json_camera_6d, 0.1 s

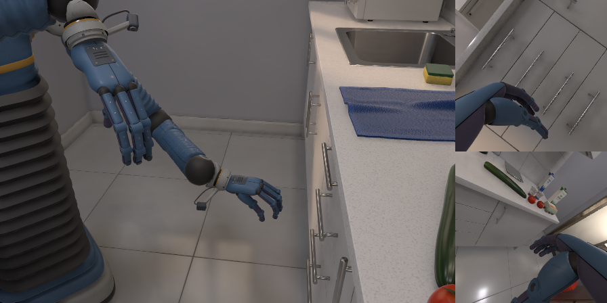R -170 -24 638, 0 87 50, 59 40 -70, 116, tips 15 -27 139, 23 111 142, 6 111 142, -11 111 137. L 115 184 1122, 58 73 36, -77 34 55, 33, tips 15 -17 144, 23 -65 142, 7 -65 142, -10 -67 137. Camera 1293, 0 -87 -50
{"right": {"position": [-0.170, -0.024, 0.638], "rotation": [0.804, -0.298, 0.514, 0.594, 0.401, -0.697], "gripper": 0.116, "thumb": [0.015, -0.027, 0.139], "index": [0.023, 0.111, 0.142], "middle": [0.006, 0.111, 0.142], "ring": [-0.011, 0.111, 0.137]}, "left": {"position": [0.115, 0.184, 1.122], "rotation": [-0.279, 0.592, -0.756, -0.766, 0.338, 0.547], "gripper": 0.033, "thumb": [0.015, -0.017, 0.144], "index": [0.023, -0.065, 0.142], "middle": [0.007, -0.065, 0.142], "ring": [-0.010, -0.067, 0.137]}}

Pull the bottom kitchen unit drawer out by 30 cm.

{"right": {"position": [-0.170, -0.024, 0.638], "rotation": [0.804, -0.299, 0.513, 0.594, 0.401, -0.697], "gripper": 0.116, "thumb": [0.015, -0.027, 0.139], "index": [0.023, 0.111, 0.142], "middle": [0.006, 0.111, 0.142], "ring": [-0.011, 0.111, 0.137]}, "left": {"position": [0.126, 0.239, 1.128], "rotation": [-0.228, 0.574, -0.786, -0.731, 0.433, 0.528], "gripper": 0.033, "thumb": [0.014, -0.017, 0.144], "index": [0.023, -0.066, 0.142], "middle": [0.007, -0.066, 0.142], "ring": [-0.010, -0.066, 0.137]}}
